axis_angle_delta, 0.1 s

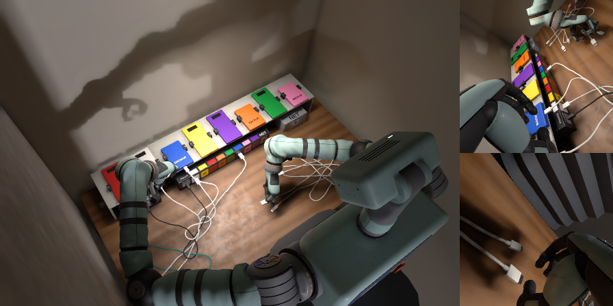R 352 -32 838, 13 28 -95, -91 42 0, 12, tips 14 22 90, 14 57 91, 5 37 63. L 497 272 1042, 8 3 -100, -26 97 1, 12, tips 15 -22 90, 14 -57 92, 5 -36 62. Base. Camera -61 446 2074, 44 -32 -84, -56 -83 2

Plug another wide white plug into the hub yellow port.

right position: -0.4 -0.2 -2.7; rotation: -0.83 0.10 0.55 0.4; gripper: 1.1; thumb: 0.0 0.0 0.0; index: 0.0 0.0 0.0; middle: 0.0 0.0 0.0
left position: 0.0 0.0 0.0; gripper: 1.3; thumb: 0.0 0.0 0.0; index: 0.0 0.0 0.0; middle: 0.0 0.0 0.0
base: 0.0 0.0 0.0
